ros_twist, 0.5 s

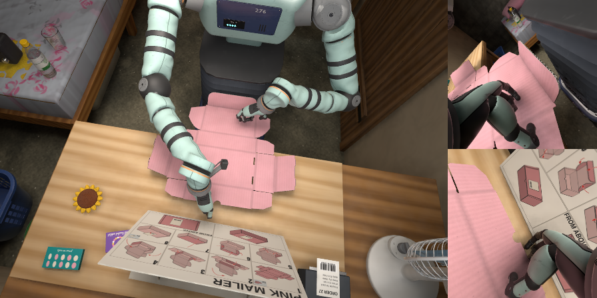R 648 -46 773, -29 -11 -95, 89 33 -31, 34, tips 13 7 92, 13 71 93, 5 37 62. L 324 74 743, -4 21 -98, -17 96 21, 33, tips 13 -8 92, 13 -71 93, 5 -37 62. Base. Camera 820 -4 1600, -39 -1 -92, -14 99 5

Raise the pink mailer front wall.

right_twist: {linear: {x: -0.053, y: -0.001, z: 0.001}, angular: {x: 0.00, y: 0.00, z: 0.00}}
right_gripper: {position: 0.034}
right_thumb: {thumb_x: -0.002, thumb_y: 0.002, thumb_z: -0.001}
right_index: {index_x: 0.000, index_y: 0.000, index_z: 0.000}
right_middle: {middle_x: 0.000, middle_y: 0.000, middle_z: 0.000}
left_twist: {linear: {x: 0.000, y: 0.000, z: 0.000}, angular: {x: 0.00, y: 0.00, z: 0.00}}
left_gripper: {position: 0.034}
left_thumb: {thumb_x: 0.000, thumb_y: 0.000, thumb_z: 0.000}
left_index: {index_x: 0.000, index_y: 0.000, index_z: 0.000}
left_middle: {middle_x: 0.000, middle_y: 0.000, middle_z: 0.000}
cmd_vel: {linear: {x: 0.000, y: 0.000}, angular: {z: 0.000}}
